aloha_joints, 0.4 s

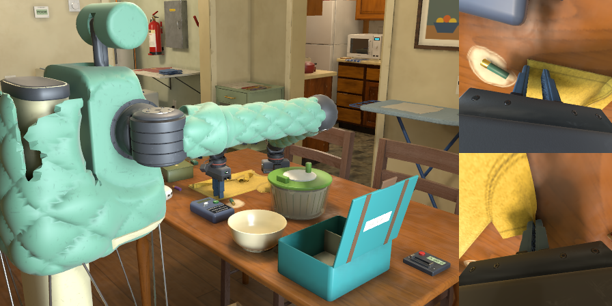R joints 91 8 -115 74 -82 66 7, 849 120 14, 0 0 -100, 84 -54 0, 3. L joints 79 53 -101 122 73 -76 70, 615 208 21, 0 -1 -100, 3 100 -1, 23. Torso joints 648. Base. Camera -498 -1190 720, 62 74 -28, 76 -64 -1
[1.377, 0.925, -1.769, 2.123, 1.270, -1.331, 1.218, 0.21, 1.582, 0.133, -2.010, 1.292, -1.436, 1.152, 0.129, 0.03, 0.648, 0.000, 0.000, 0.000]

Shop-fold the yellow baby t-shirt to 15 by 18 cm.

[1.374, 0.923, -1.769, 2.121, 1.268, -1.331, 1.219, 0.25, 1.579, 0.132, -2.011, 1.293, -1.439, 1.149, 0.129, 0.03, 0.648, 0.000, 0.000, 0.000]
